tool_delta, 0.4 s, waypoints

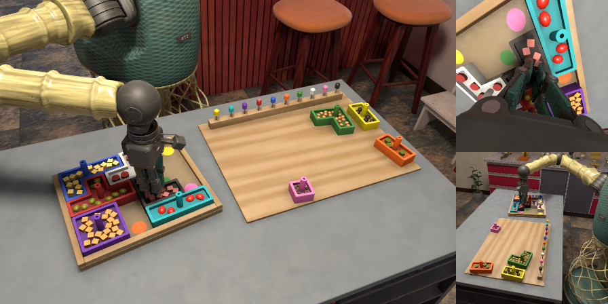R -169 675 602, -1 100 -1, -22 -1 -98, 11. Base. Camera 748, 1 69 73, 100 -2 0

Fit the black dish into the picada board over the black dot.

R500500501500500501519 B500500500
